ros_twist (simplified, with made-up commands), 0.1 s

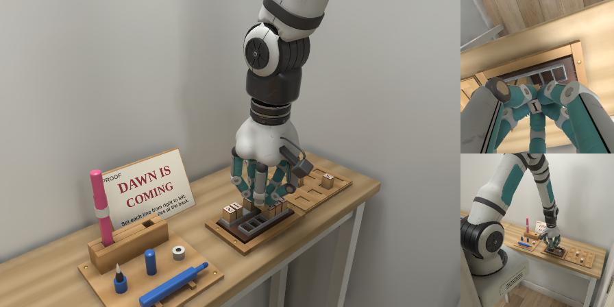R 551 61 76, 9 -3 -100, 85 52 6, 12, tips 0 -15 146, 11 -3 144, 7 9 144, -9 13 146, -14 -4 145. Base. Camera 118 361 420, 78 -43 -45, -47 -88 1

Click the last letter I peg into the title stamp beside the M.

twist: {linear: {x: 0.000, y: 0.006, z: -0.003}, angular: {x: 0.00, y: 0.00, z: 0.00}}
gripper: {position: 0.000}
thumb: {thumb_x: 0.000, thumb_y: 0.000, thumb_z: 0.000}
index: {index_x: 0.010, index_y: -0.011, index_z: 0.001}
middle: {middle_x: -0.001, middle_y: 0.009, middle_z: 0.001}
ring: {ring_x: -0.010, ring_y: -0.008, ring_z: -0.009}
little: {little_x: 0.000, little_y: 0.000, little_z: 0.000}
cmd_vel: {linear: {x: 0.000, y: 0.000}, angular: {z: 0.00}}
